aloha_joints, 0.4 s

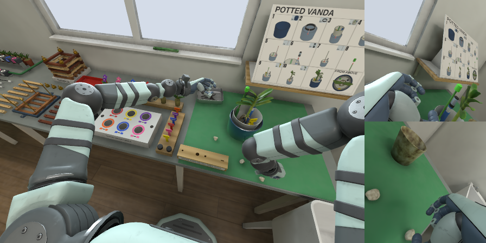R joints 120 7 29 122 65 4 84, 413 -258 849, 2 0 -100, 27 -96 0, 24, tips 13 14 91, 13 65 92, 5 36 62, -8 34 56. L joints 100 31 54 77 -20 -15 3, 638 8 1041, -12 -96 -25, -99 12 0, 21, tips 14 -16 90, 14 -62 92, 5 -37 63, -8 -34 56. Torso joints 718. Base. Head 15 51. Camera 128 20 1445, 60 16 -78, 25 -97 0
[1.745, 0.545, 0.949, 1.342, -0.343, -0.255, 0.059, 0.26, 0.014, -0.016, 0.090, 0.014, -0.062, 0.092, 0.005, -0.037, 0.063, -0.008, -0.034, 0.056, 2.102, 0.125, 0.504, 2.130, 1.134, 0.066, 1.458, 0.30, 0.013, 0.014, 0.091, 0.013, 0.065, 0.092, 0.005, 0.036, 0.062, -0.008, 0.034, 0.056, 0.718, 0.000, 0.000, 0.000, 0.255, 0.895]

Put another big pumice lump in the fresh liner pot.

[1.746, 0.545, 0.948, 1.344, -0.343, -0.254, 0.058, 0.26, 0.014, -0.015, 0.090, 0.014, -0.062, 0.091, 0.005, -0.037, 0.063, -0.008, -0.034, 0.055, 1.939, 0.072, 0.465, 2.053, 1.118, 0.117, 1.525, 0.30, 0.013, 0.014, 0.091, 0.013, 0.065, 0.091, 0.005, 0.037, 0.062, -0.008, 0.034, 0.056, 0.718, 0.000, 0.000, 0.000, 0.254, 0.895]
